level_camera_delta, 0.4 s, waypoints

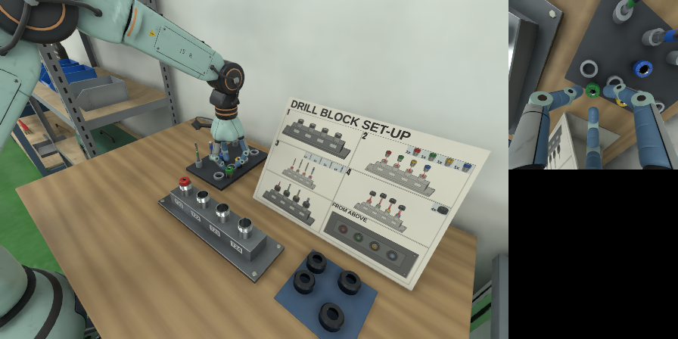R -73 410 596, -1 100 -1, 62 1 78, 36, tips 0 -26 146, 22 13 146, -22 13 146. Base. Camera 481, 1 59 80, 100 -1 0

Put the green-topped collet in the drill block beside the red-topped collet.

R501523499501500499499t500500500i500500500m500500500 B500500500
